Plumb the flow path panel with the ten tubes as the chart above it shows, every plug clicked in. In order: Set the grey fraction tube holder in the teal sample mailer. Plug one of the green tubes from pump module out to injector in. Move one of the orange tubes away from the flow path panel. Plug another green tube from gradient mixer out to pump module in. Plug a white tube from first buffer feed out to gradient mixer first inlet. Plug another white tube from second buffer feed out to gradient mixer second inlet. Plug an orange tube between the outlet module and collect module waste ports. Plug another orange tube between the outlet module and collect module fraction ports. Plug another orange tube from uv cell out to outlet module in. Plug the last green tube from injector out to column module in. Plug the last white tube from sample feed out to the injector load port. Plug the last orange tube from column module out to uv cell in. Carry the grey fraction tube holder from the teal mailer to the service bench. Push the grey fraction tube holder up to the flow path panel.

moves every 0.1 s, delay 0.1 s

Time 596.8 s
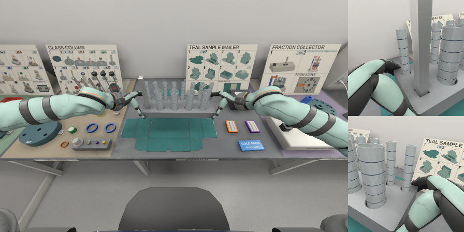C552 R537591334436577499493495600081t510483601i517593600m503591605e624567263 L470591335564576498491506401081t511516601i516406599m502408604e376549274 E500546

Lt509468504m501524501
Rt509531505m501474500
hold
hold
B500498500
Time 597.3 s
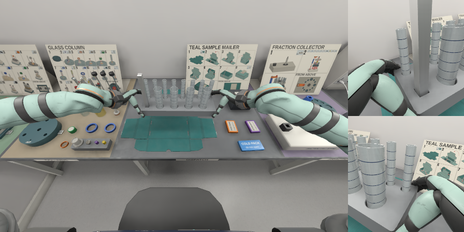C552 R537590334436577499493495600081t511483601i517593600m502591605e624566263 L469590335564576498491506401081t511515601i516405599m502408604e376549274 E500546

B500494500
Lt508469504i499524505m501525501 B500490500
B500486500
B500482500
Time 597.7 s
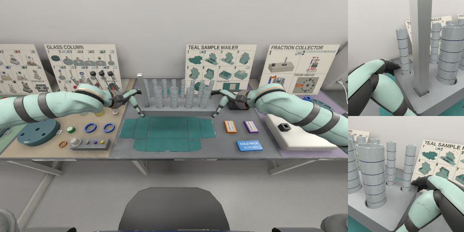C552 R537590334436577499493495600081t511483601i517593600m502591605e624566263 L470590335565576498491506401081t511515601i516405599m502408605e376549274 E500546

B500478500
B500474501
B499471501
Lt507469504m502526501 B499467500
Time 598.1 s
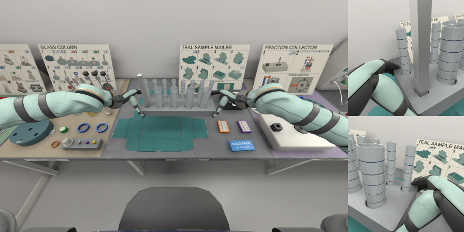C552 R537590334436577499493495600081t511483601i517593600m502591605e624566263 L470590335565576498491506401081t511515601i516405599m502408605e376549274 E500546

B500463500
Rt508531505i499474504m501473500 B500460500
B500457501
B500453501
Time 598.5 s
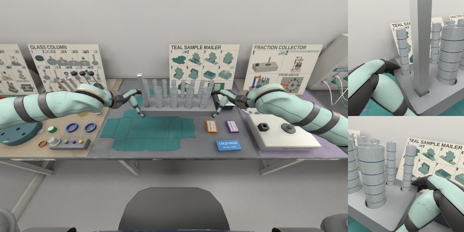C552 R537590334436577499493495600081t511483601i516593600m502590605e624566264 L470590335565576498491505401081t511515601i516406599m502408605e376549274 E500546

B499450501
B499447500
B500444500
B500442501
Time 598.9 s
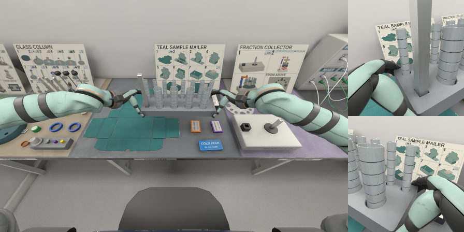C552 R537590334436577499493495600081t511483600i516593600m502590605e621566264 L470590335564576498491506401081t511515601i516406599m502408605e373549274 E500546

B499440501
B499437501
B500435501
B500433501
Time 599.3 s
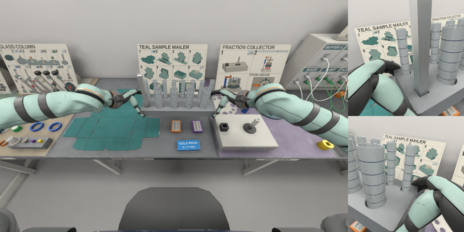C552 R537590334436577499493495600081t511483600i516593600m502590605e620566264 L470590335564576498491505401081t511515601i516406599m502408605e372549274 E500546

B499431500
Rt507531505 B499429500
B500428501
B500428501
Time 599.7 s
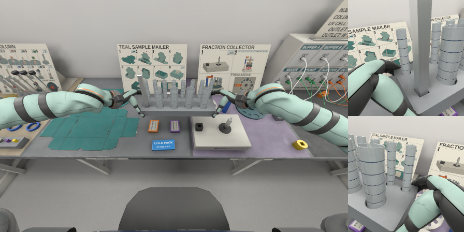C552 R537590334436577499493495600081t511483600i516593600m502590605e624566264 L469590335564576498491505401081t511515601i516406599m502408605e376549274 E500546

B499427501
B499426501
B499426501
B499426501
